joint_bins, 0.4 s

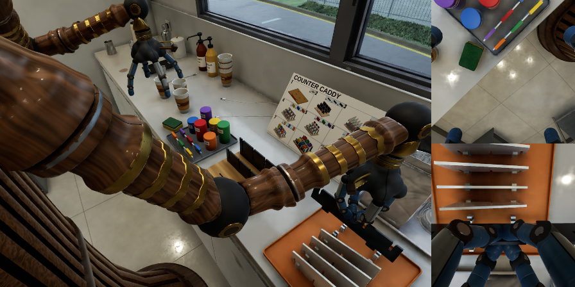R joints -3 24 17 82 -10 -115 -60, 643 -336 1035, -20 0 -98, 69 71 -14, 5, tips 0 -12 177, 11 -2 177, -2 12 178, -12 2 177. L joints -80 -54 82 127 57 -105 115, 442 465 1182, 0 0 -100, 0 -100 0, 195, tips 0 110 179, 110 0 179, 0 -110 179, -110 0 179. Torso joints 668. Base. Camera 174 -486 1641, 36 67 -65, 84 -54 -9

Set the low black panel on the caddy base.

76 120 180 153 114 128 124 0 128 128 128 128 129 129 128 128 128 128 127 129 128 128 128 128 128 128 128 255 128 128 128 128 128 128 128 128 128 128 128 128 128 128 128 128
